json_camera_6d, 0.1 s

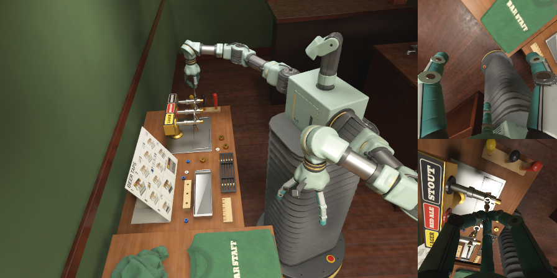R -89 -321 1800, 8 76 65, 98 4 -17, 3, tips 0 -11 146, 7 4 146, -8 4 146. L 299 185 909, 8 76 65, -97 -7 21, 142, tips 0 82 147, 71 -41 147, -71 -41 147. Base. Camera 1204, -8 -76 -65
{"right": {"position": [-0.089, -0.321, 1.800], "rotation": [0.157, -0.653, 0.741, 0.984, 0.042, -0.171], "gripper": 0.003, "thumb": [0.000, -0.011, 0.146], "index": [0.007, 0.004, 0.146], "middle": [-0.008, 0.004, 0.146]}, "left": {"position": [0.299, 0.185, 0.909], "rotation": [-0.210, 0.648, -0.732, -0.974, -0.075, 0.214], "gripper": 0.142, "thumb": [0.000, 0.082, 0.147], "index": [0.071, -0.041, 0.147], "middle": [-0.071, -0.041, 0.147]}, "base": [0.000, 0.000, 0.000]}

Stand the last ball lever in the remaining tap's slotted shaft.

{"right": {"position": [-0.088, -0.318, 1.804], "rotation": [0.157, -0.654, 0.740, 0.984, 0.042, -0.171], "gripper": 0.000, "thumb": [0.000, -0.004, 0.142], "index": [-0.002, -0.001, 0.140], "middle": [0.002, -0.001, 0.140]}, "left": {"position": [0.300, 0.185, 0.909], "rotation": [-0.210, 0.649, -0.731, -0.974, -0.074, 0.214], "gripper": 0.142, "thumb": [0.000, 0.082, 0.147], "index": [0.071, -0.041, 0.147], "middle": [-0.071, -0.041, 0.147]}, "base": [0.000, 0.000, 0.000]}
